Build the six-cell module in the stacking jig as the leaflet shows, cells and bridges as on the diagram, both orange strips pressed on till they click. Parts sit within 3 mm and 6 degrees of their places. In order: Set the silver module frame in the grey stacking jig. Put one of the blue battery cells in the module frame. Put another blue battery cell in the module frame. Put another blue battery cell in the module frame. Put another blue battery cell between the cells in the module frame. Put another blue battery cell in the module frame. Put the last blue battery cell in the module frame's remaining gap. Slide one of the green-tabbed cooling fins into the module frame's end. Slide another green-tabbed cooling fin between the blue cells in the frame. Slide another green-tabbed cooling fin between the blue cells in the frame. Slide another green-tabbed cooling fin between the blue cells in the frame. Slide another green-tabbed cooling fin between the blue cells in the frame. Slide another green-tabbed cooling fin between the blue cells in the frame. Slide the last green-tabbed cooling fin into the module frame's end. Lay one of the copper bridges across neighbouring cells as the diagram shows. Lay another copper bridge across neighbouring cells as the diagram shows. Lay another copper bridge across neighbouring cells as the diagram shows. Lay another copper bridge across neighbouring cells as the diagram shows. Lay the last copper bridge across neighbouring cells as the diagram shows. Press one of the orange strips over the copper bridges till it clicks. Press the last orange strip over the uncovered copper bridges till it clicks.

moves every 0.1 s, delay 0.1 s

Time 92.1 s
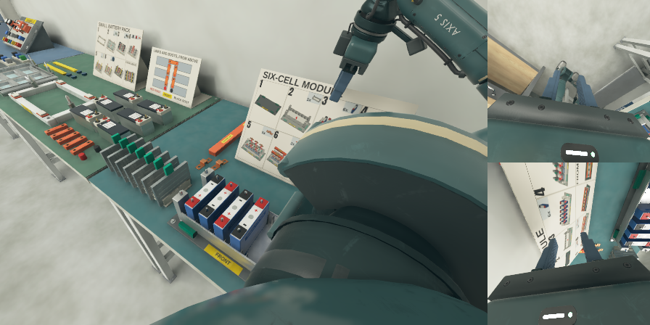C542 R560554375492598519457514411045e601531306 L391582215499600502509498600033e402529139 E445542

R552489512496506495500e498474493
R551491512496506495500e496479499
R548497511496506496500e495480500
R545503510497505496500
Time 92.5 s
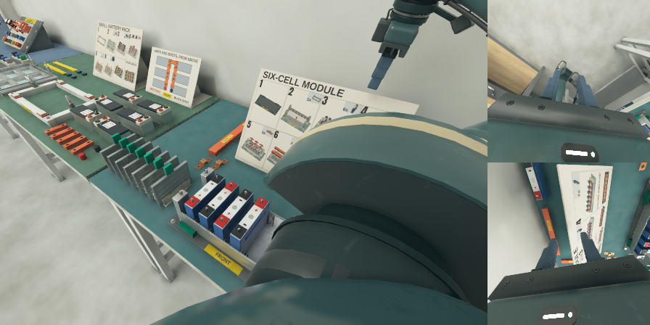C542 R580550379500599514450512414045e600522305 L391581215499600502509498600033e402529139 E445542

R538517509497504497500
R531532509497502499500
R526542508497501500500
R523546507497501501500
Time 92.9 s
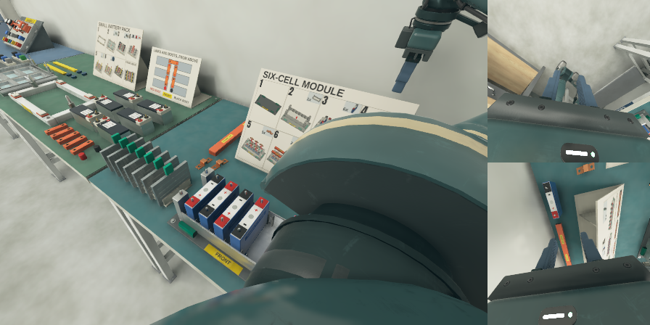C542 R598557383504600508446509416045e599521307 L391581215499600502509498600033e402529139 E445542

R521547506498501501500
R521547506498500501500e500518509
R522546506498500501500e499521512
R521543506498501500500
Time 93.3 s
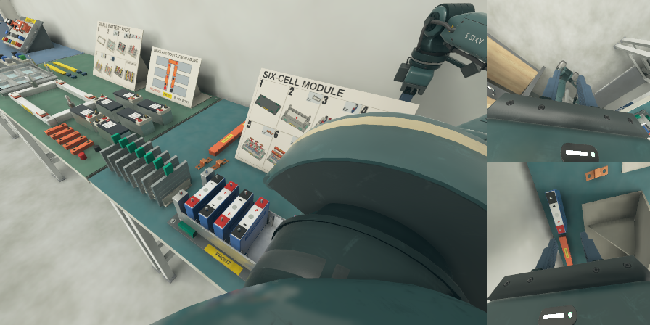C542 R609580387501600503445503417045e599531312 L391582215499600502509498600033e402529139 E445542

R517536505498501500500
R512526504
R507513502499500500500
R503505501
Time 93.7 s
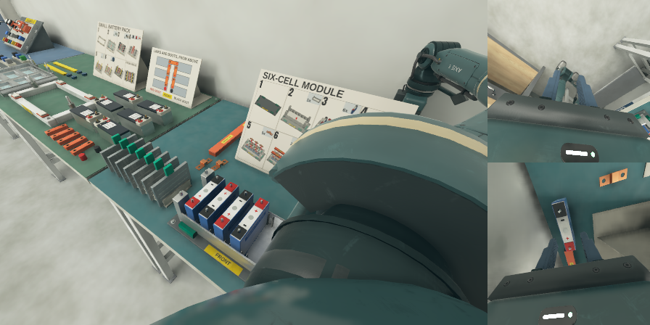C542 R616595389500600501444501417045e597535316 L391582215499600502509498600033e402529139 E445542

hold
hold
hold
hold
R500503500
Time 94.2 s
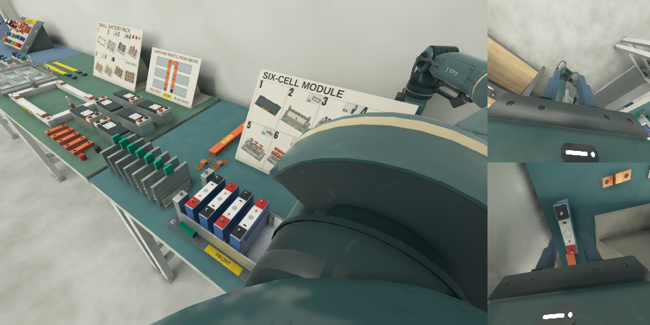C542 R616596389501600500444500417045e596535317 L391582215499600502509498600033e402529139 E445542

R501506501
R501512501
R501517501
R500519501
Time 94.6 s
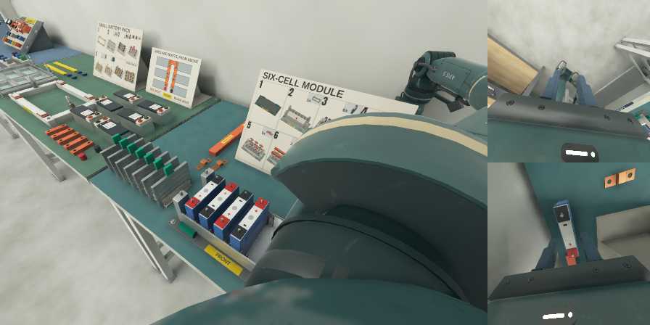C542 R616600389501600500444500417045e596536317 L391582215499600502509498600033e402529139 E445542

R500519500
R500515500
R500510500
R500505500
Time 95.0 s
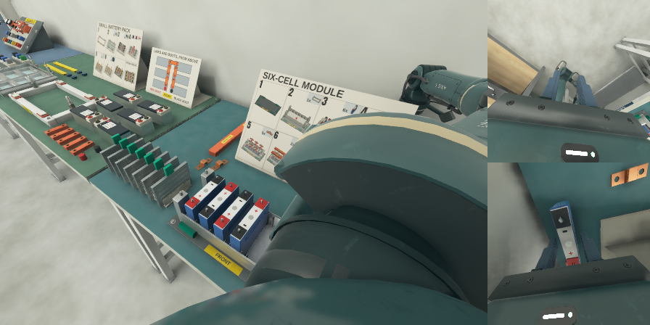C542 R616608389500600500444500417045e596539318 L391582215499600502509498600033e402529139 E445542

hold
hold
R500500500501500500460
R500500500501500500460
R501500500500500500460
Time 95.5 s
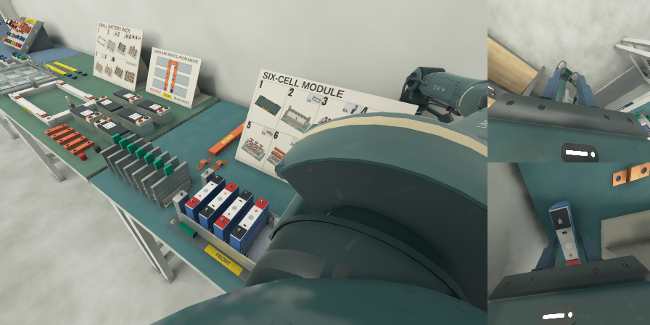C542 R616608389500600501444501417037e596540318 L391582215499600502509498600033e402529139 E445542

hold
hold
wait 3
R500497500
R500493500e501501498
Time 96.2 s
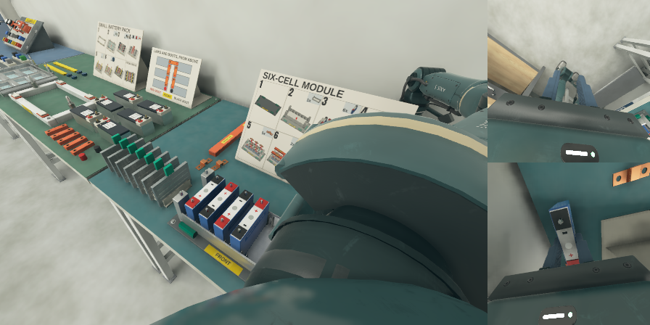C542 R616608389500600501444501417027e596539318 L391582215499600502509498600033e402529139 E445542

R499483500
R497474498500499500500
R493463496500498500500
R490456496500497501500
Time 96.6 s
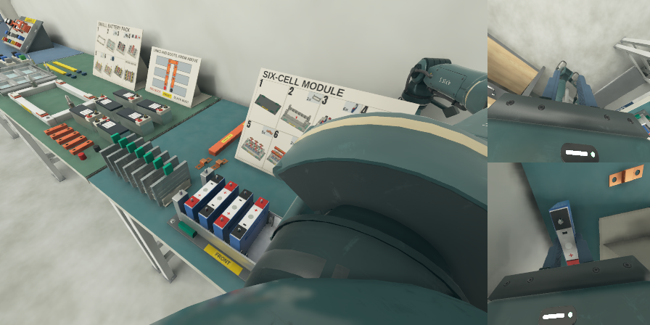C542 R616600389501600500445501416027e597535316 L391581214499600502509498600033e402529139 E445542

R487452495500495501500
R485450493500494500500e503484490
R484449492500494500500
R484449493500495500500
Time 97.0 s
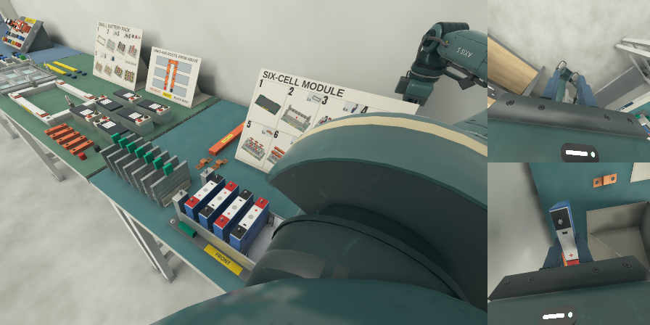C542 R610578386501600500452501412027e598528312 L391582214499600502509498600033e402529139 E445542

R484449493500495500500
R485448493500494500500e495475496
R485449493500494501500e491466496
R484450493500495501500e489466496
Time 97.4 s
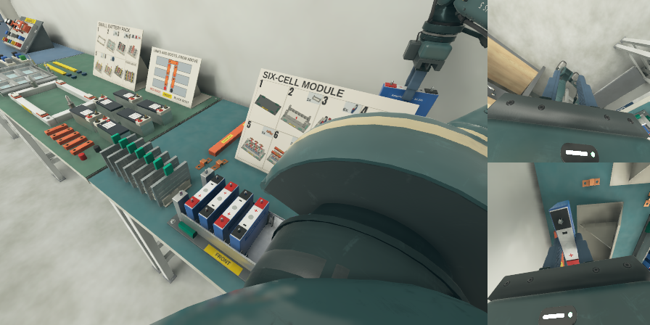C542 R603556383501600500460500409027e596516310 L391582214499600502509498600033e402529139 E445542

R483451492500494500500e488468495
R480455491500493500500e488470493
R472467488500490500500
R464479484500487500500
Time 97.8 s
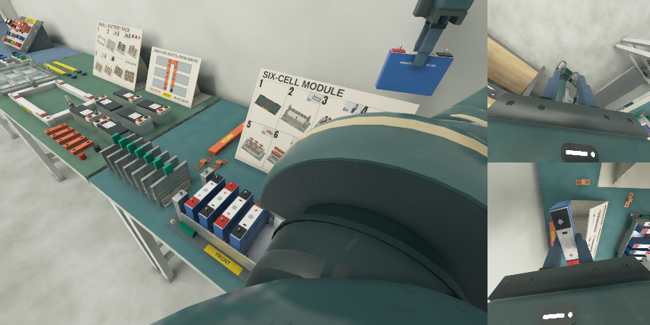C542 R594536379500600500469500405027e591504307 L391581215499600502509498600033e402529139 E445542

R458489481500484500500
R454495479500483501500
R451498478500482501500
R450499479500482501500
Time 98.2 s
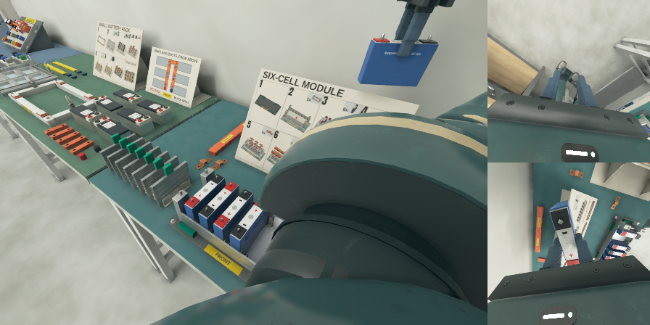C542 R578532372501600500490500400027e592503303 L391582214499600502509498600033e402529139 E445542

R451501479500482501500
R452504479500483501500
R453510480500483500500
R454515481500483500500
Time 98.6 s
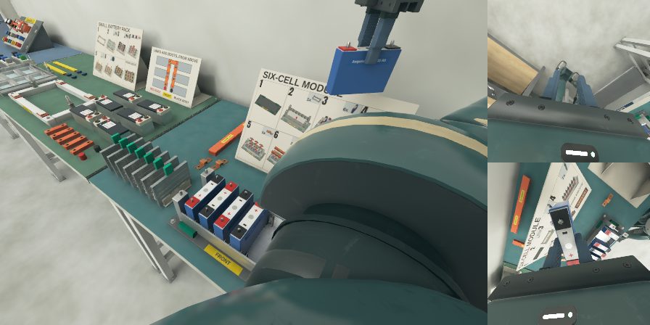C542 R554534362501600501521501402027e593503303 L391582214499600502509498600033e402529139 E445542

R457517482500484501500
R463517484500487501500
R473513489500491501500
R483508493500494501500
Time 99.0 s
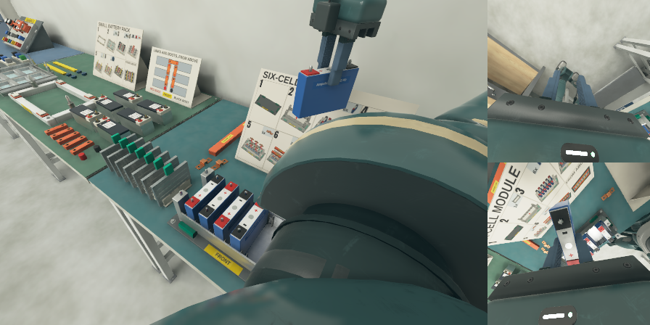C542 R537542354501600501542500409027e592505308 L391582214499600502509498600033e402529139 E445542

R492502497
R497499499
hold
hold
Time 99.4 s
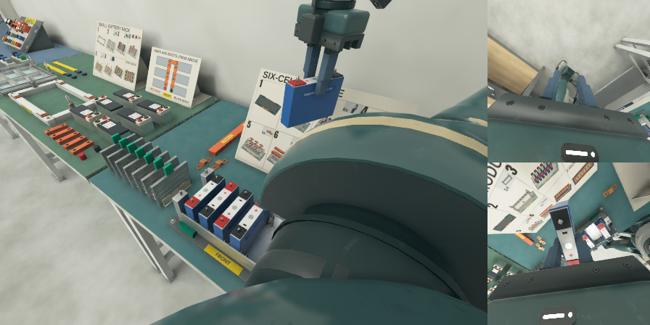C542 R533544353500600501545501411027e592505309 L391582214499600502509498600033e402529139 E445542

B501501499
B506503491
B514508476
B523514460
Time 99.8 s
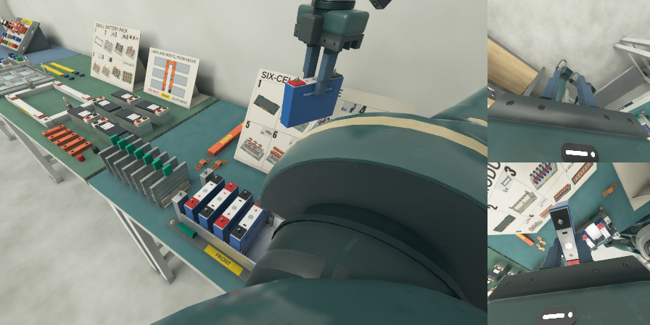C542 R533544353500600501545501411027e591506309 L391581214499600502509498600033e402529139 E445542

B531518447
B537520438
B539521435
B538521436
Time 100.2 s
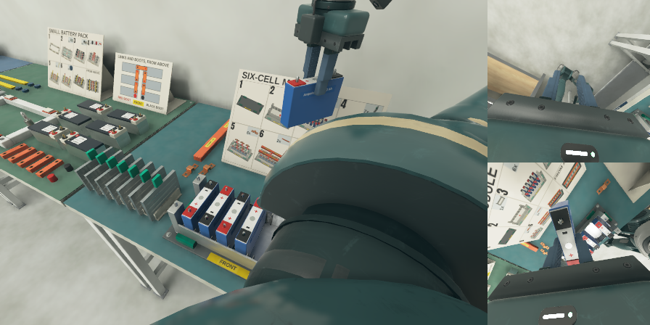C542 R533544353500600501545501411027e592506311 L391582215499600502509498600033e407529136 E445542

B535519441
B529516451
B520512465
B510506481
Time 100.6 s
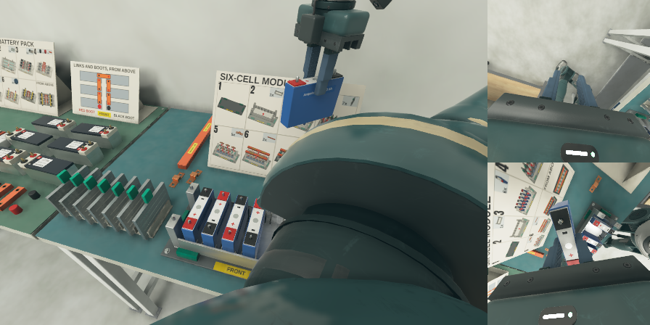C542 R534544353500600501545501411027e592505308 L392582214500600502509498600033e403529139 E445542

B503502491
B500501485
B500502469
B501504453
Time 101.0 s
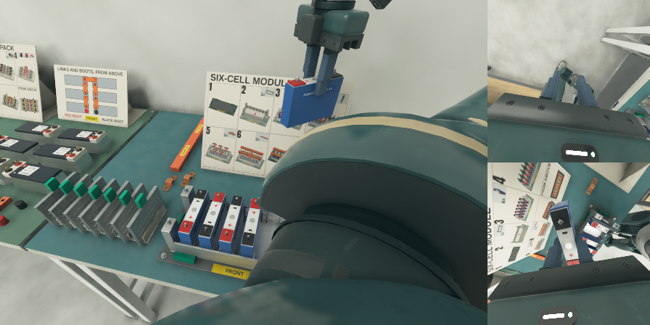C542 R533544353500600501545501411027e592505309 L391582214499600502509498600033e402529139 E445542

B502505442
B503506436
B503506435
B502505438
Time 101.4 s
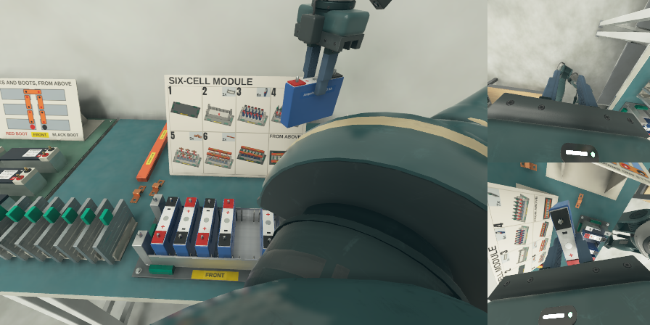C542 R533544353500600501545501411027e592506309 L391582214499600502509498600033e402529139 E445542

B502504445
B502504457
B501503473
B500500488
